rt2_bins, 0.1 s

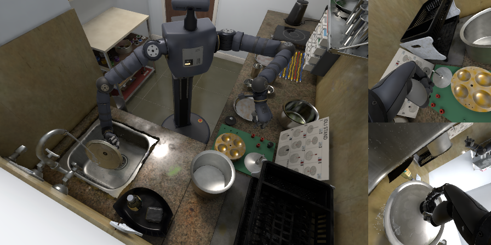R 451 -585 102, 83 -40 40, 37 92 14, 30, tips 15 27 124, 24 70 125, 6 74 125, -10 43 56, -22 42 51. L 586 208 244, 0 0 -100, -100 -9 0, 0, tips 21 -44 80, 17 -47 124, 6 -44 75, -10 -40 66, -22 -39 60. Base. Camera 1012 -303 1028, -56 16 -81, 26 96 1

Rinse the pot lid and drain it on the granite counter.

0 129 127 128 128 128 128 213 128 128 128 128 128 128 128 128 128 128 128 128 128 128 128 128 128 128 128 128 128 255 128 128 128 128 128 128 128 128 128 128 128 128 128 128 128 128 128 128
